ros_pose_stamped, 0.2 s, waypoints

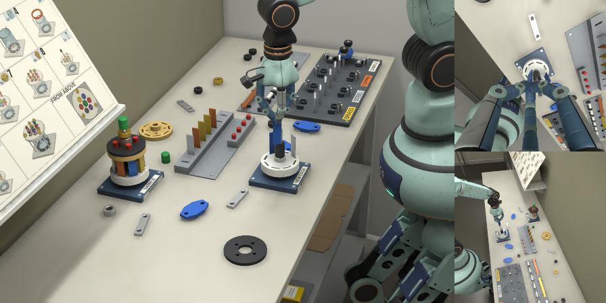R 349 28 191, 1 -1 -100, 2 -100 1, 0, tips 0 -9 147, 6 4 145, -6 4 145. Base. Camera 636 1422 977, -10 -84 -52, -99 15 -4
pose: {position: {x: 0.3495, y: 0.0276, z: 0.1909}, orientation: {x: 1.000, y: 0.009, z: 0.006, w: 0.003}}
gripper: {position: 0.0002}
thumb: {thumb_x: 0.0000, thumb_y: -0.0093, thumb_z: 0.1465}
index: {index_x: 0.0061, index_y: 0.0044, index_z: 0.1451}
middle: {middle_x: -0.0062, middle_y: 0.0042, middle_z: 0.1454}
base: {forward: 0.0000, left: 0.0000, turn_left: 0.000}

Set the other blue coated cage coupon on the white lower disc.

pose: {position: {x: 0.3291, y: 0.0262, z: 0.1709}, orientation: {x: 0.997, y: 0.079, z: 0.002, w: 0.001}}
gripper: {position: 0.0000}
thumb: {thumb_x: 0.0000, thumb_y: 0.0050, thumb_z: 0.1388}
index: {index_x: -0.0029, index_y: -0.0054, index_z: 0.1381}
middle: {middle_x: 0.0028, middle_y: -0.0077, middle_z: 0.1374}
base: {forward: 0.0000, left: -0.0002, turn_left: 0.000}
